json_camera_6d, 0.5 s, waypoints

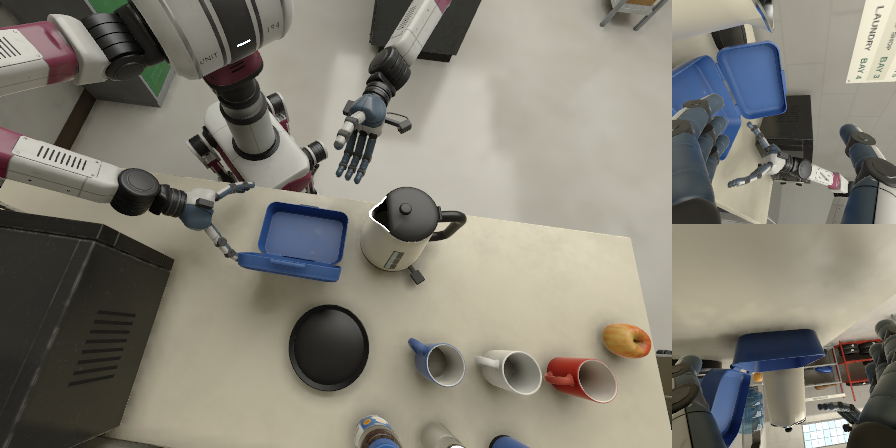R -229 -7 747, 70 23 68, 4 -96 29, 126, tips 0 -90 135, 23 89 137, 0 89 137, -23 89 137. L 19 -133 626, -43 88 -19, -17 -29 -94, 115, tips 0 67 145, 23 -66 146, 0 -65 146, -23 -65 146. Camera 1633, 3 -35 -94
{"right": {"position": [-0.229, -0.007, 0.747], "rotation": [-0.717, 0.178, 0.674, 0.036, -0.956, 0.291], "gripper": 0.126, "thumb": [0.000, -0.090, 0.135], "index": [0.023, 0.089, 0.137], "middle": [0.000, 0.089, 0.137], "ring": [-0.023, 0.089, 0.137]}, "left": {"position": [0.019, -0.133, 0.626], "rotation": [0.889, 0.368, -0.272, -0.170, -0.288, -0.943], "gripper": 0.115, "thumb": [0.000, 0.067, 0.145], "index": [0.023, -0.066, 0.146], "middle": [0.000, -0.065, 0.146], "ring": [-0.023, -0.065, 0.146]}}

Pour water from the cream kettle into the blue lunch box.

{"right": {"position": [-0.229, -0.007, 0.748], "rotation": [-0.717, 0.178, 0.674, 0.037, -0.956, 0.292], "gripper": 0.126, "thumb": [0.000, -0.091, 0.135], "index": [0.023, 0.089, 0.137], "middle": [0.000, 0.089, 0.138], "ring": [-0.023, 0.090, 0.137]}, "left": {"position": [0.059, -0.156, 0.652], "rotation": [0.843, 0.249, -0.476, -0.337, -0.446, -0.829], "gripper": 0.115, "thumb": [0.000, 0.068, 0.144], "index": [0.023, -0.066, 0.147], "middle": [0.000, -0.066, 0.147], "ring": [-0.023, -0.066, 0.147]}}
